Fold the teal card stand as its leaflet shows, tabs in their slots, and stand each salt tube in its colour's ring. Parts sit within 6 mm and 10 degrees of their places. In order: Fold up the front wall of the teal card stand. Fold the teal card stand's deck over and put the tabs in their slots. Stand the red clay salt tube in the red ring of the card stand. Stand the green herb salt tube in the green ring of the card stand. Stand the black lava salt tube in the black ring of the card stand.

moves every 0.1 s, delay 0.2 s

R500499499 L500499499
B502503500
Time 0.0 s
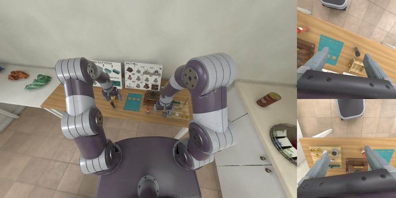C555 R527657329500600501400500496094e537539294 L433662358500600500400500496094e443553313

B508510501
B516520503
B524530504
R495500503 B530538505
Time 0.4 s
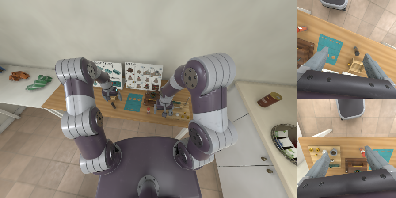C555 R526657330500600501400500496094e536539295 L432661359499600500400499496094e442553314

B535545506
R498500501 B538549507
B540552507
B540551507
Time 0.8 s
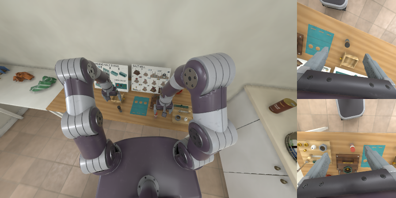C555 R527657329500600501400500496094e537539295 L433662359500600500400500496094e442553313

B538548507
B535544506
B529537505
B523530504
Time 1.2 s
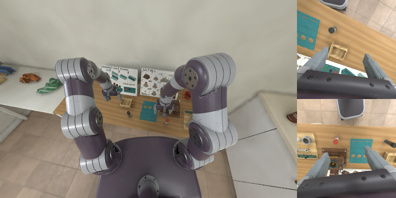C555 R528657329500600501400500496094e540539292 L433662358500600499400500496094e446553311

B515520503
B507509502
hold
hold
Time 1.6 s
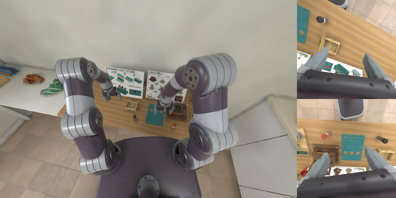C556 R528657328501600501400501496094e539539293 L434662357500600499400500496094e445553311

L502499499
hold
hold
hold
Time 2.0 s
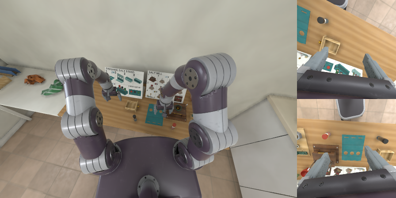C555 R527657329500600501400500496094e536539295 L433661359500600500400500496094e442553313

hold
hold
hold
hold
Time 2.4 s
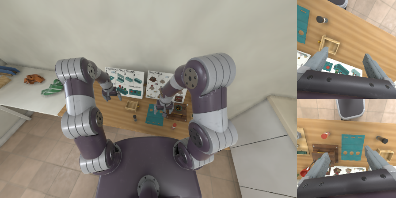C555 R527657329500600501400500496094e537539294 L433662358500600499400500496094e443553313

R500501500 L500501500
R500506499e500507501 L500506499e500507500
R500514499e500515500 L500514499e500515500
R501522498e500522501 L501521498e500522501
